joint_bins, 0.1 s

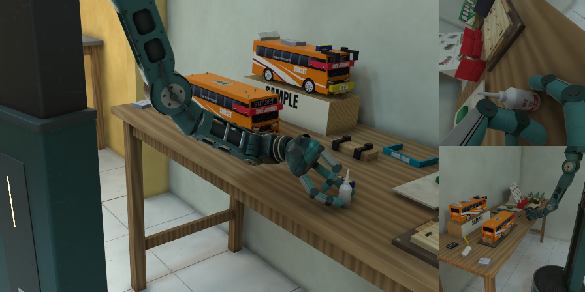R joints 31 12 49 -121 -71 -51, 358 -402 42, 3 -91 -42, -2 42 -91, 49, tips 0 29 107, 30 17 154, -29 17 154. Torso joints 725. Base. Camera -534 -737 481, 74 57 -36, 62 -79 3

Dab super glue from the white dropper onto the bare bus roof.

128 128 128 128 128 128 67 128 128 128 126 127 128 130 127 128 128 128 128 128
